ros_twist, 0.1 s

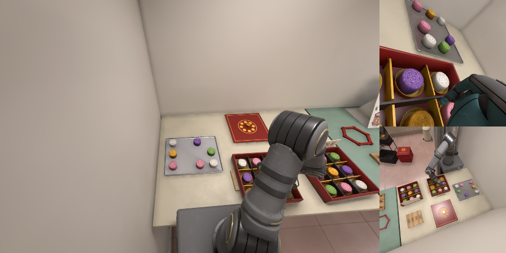R 314 -219 65, 0 0 -100, 79 62 0, 33, tips 13 7 104, 12 69 106, 6 36 58. Base. Head -5 48. Camera 18 151 732, 67 -5 -74, -8 -100 0

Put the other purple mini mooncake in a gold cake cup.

twist: {linear: {x: 0.136, y: 0.173, z: 0.051}, angular: {x: -0.01, y: -0.01, z: -0.30}}
gripper: {position: 0.032}
thumb: {thumb_x: 0.000, thumb_y: 0.000, thumb_z: 0.000}
index: {index_x: 0.000, index_y: 0.000, index_z: 0.000}
middle: {middle_x: 0.000, middle_y: 0.000, middle_z: 0.000}
cmd_vel: {linear: {x: 0.000, y: 0.000}, angular: {z: 0.00}}
head: {pan: 0.00, tilt: 0.00}
